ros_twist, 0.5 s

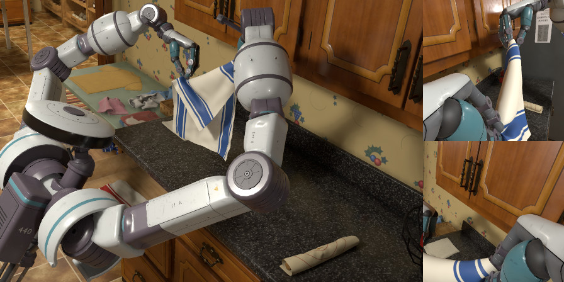R 679 -82 1441, 2 36 -93, 86 46 20, 0, tips 20 49 154, 30 64 155, 6 59 153. L 636 158 1336, -22 -44 -87, -67 72 -20, 0, tips 22 -52 152, 33 -67 155, 7 -53 151. Base. Camera -306 -1171 1957, 55 68 -47, 79 -60 6

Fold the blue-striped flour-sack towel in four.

right_twist: {linear: {x: 0.002, y: 0.020, z: 0.046}, angular: {x: -0.21, y: -0.23, z: -0.02}}
right_gripper: {position: 0.000}
right_thumb: {thumb_x: 0.000, thumb_y: 0.000, thumb_z: 0.000}
right_index: {index_x: 0.000, index_y: 0.000, index_z: 0.000}
right_middle: {middle_x: 0.000, middle_y: 0.000, middle_z: 0.000}
left_twist: {linear: {x: -0.014, y: -0.050, z: -0.058}, angular: {x: -0.23, y: 0.29, z: 0.27}}
left_gripper: {position: 0.000}
left_thumb: {thumb_x: 0.000, thumb_y: 0.000, thumb_z: 0.000}
left_index: {index_x: 0.000, index_y: 0.000, index_z: 0.000}
left_middle: {middle_x: 0.000, middle_y: 0.000, middle_z: 0.000}
cmd_vel: {linear: {x: 0.000, y: 0.000}, angular: {z: 0.000}}
